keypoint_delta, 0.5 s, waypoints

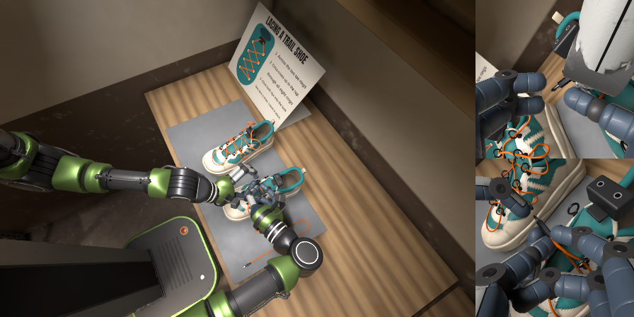R 71 666 194, -8 55 83, 95 30 -11, 0, tips 0 -7 146, 12 5 145, -12 -21 97. L 60 659 230, 88 21 43, 7 83 -55, 15, tips 0 16 129, 12 -15 130, -12 -15 131. Base. Camera 800, 0 91 41, 100 0 0

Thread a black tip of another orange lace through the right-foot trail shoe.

Rt500501499i500495497m500499500 L480493502500497502500504497t500500500i500499500m500500500 B500500500
